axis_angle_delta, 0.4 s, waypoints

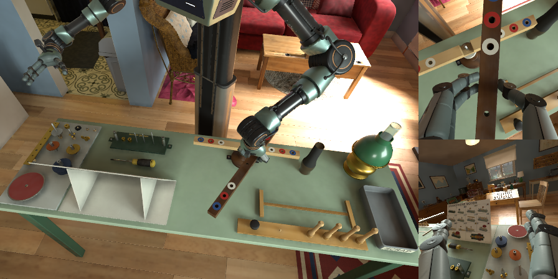R 487 -375 318, 60 79 -7, 78 -61 -17, 126, tips 0 -75 146, 12 74 147, -12 74 147. L 165 414 181, -38 -3 -93, -9 100 1, 26, tips 0 22 144, 12 -21 146, -12 -21 147. Base. Camera 711 607 916, -52 -38 -76, -64 77 5

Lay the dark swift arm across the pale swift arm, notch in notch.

right position: 0.0 0.0 0.0; rotation: 0.89 0.45 -0.05 0.1; index: 0.0 0.0 0.0; middle: 0.0 0.0 0.0
left position: -11.8 -9.3 -1.9; rotation: 0.00 -0.03 1.00 25.7; gripper: 1.1; thumb: 0.0 -2.6 -1.2; index: 0.0 2.2 -0.8; middle: 0.0 2.1 -0.8
base: 0.0 0.0 0.0
